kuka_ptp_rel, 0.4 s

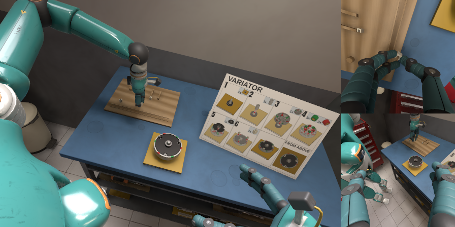R joints 63 52 -16 99 125 -90 50, 403 -97 330, -25 83 -50, 97 25 -5, 126, tips 0 -75 146, 12 74 147, -12 74 147. L joints 91 93 -91 113 -85 71 -78, 409 388 107, 5 3 -100, -43 -90 -5, 1, tips 0 12 144, 12 -10 147, -12 -3 144. Torso joints 480. Base. Camera 209 -135 687, 38 54 -75, 89 -44 14

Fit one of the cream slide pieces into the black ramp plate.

R: PTP_REL {A1 -0.03, A2 -0.05, A3 -0.06, A4 0.01, A5 -0.04, A6 0.03, A7 0.01}
L: PTP_REL {A1 5.11, A2 -10.36, A3 1.59, A4 2.83, A5 0.38, A6 3.70, A7 7.19}
L: GRIP(0.0)
